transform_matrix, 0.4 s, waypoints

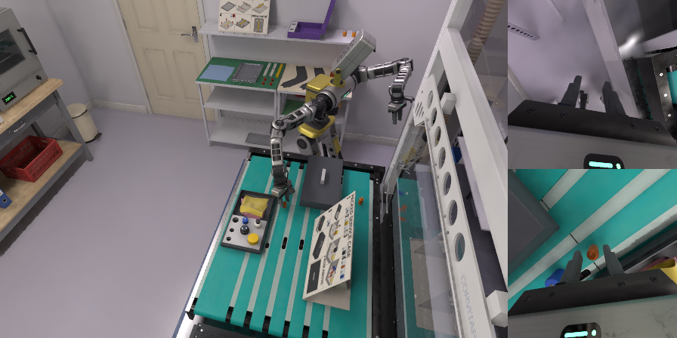R 212 -743 38, 21 0 -98, 0 -100 0, 39. L 427 61 181, 26 0 -97, -17 -98 -5, 40. Base. Camera 808 -1619 1370, -47 52 -71, 76 64 -4
right matrix: 0.978 0.003 0.209 0.212 0.002 -1.000 0.003 -0.743 0.209 -0.002 -0.978 0.038; gripper: 0.039
left matrix: 0.951 -0.166 0.261 0.427 -0.173 -0.985 0.004 0.061 0.257 -0.049 -0.965 0.181; gripper: 0.040
base: 0.000 0.000 0.000

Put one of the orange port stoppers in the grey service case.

right matrix: 0.976 0.021 0.218 0.219 0.020 -1.000 0.007 -0.735 0.218 -0.003 -0.976 0.086; gripper: 0.044
left matrix: 0.951 -0.167 0.261 0.427 -0.174 -0.985 0.004 0.060 0.257 -0.049 -0.965 0.182
